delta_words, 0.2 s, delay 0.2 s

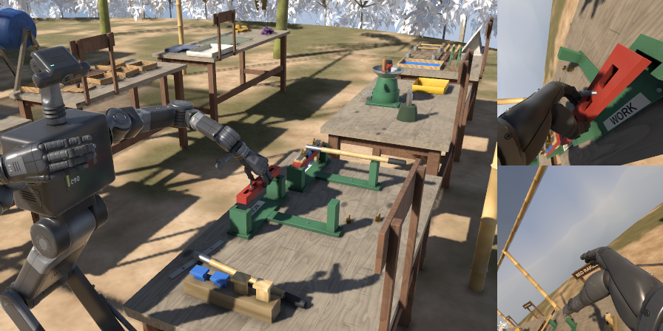R -373 360 935, 68 1 73, 70 -28 -65, 96, tips 15 -12 123, 21 106 124, 4 106 125, -13 107 122, -28 104 102. L 22 801 1633, 14 88 46, -88 -10 46, 34, tips 15 -23 124, 24 -72 125, 7 -72 125, -10 -43 56, -22 -42 51. Base. Camera 945, -1 41 91, 100 2 0

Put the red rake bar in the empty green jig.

R right 0 L down 4 near 1 tipaway 0 close 15t502472491i499516496m499514495r500500500l500501501
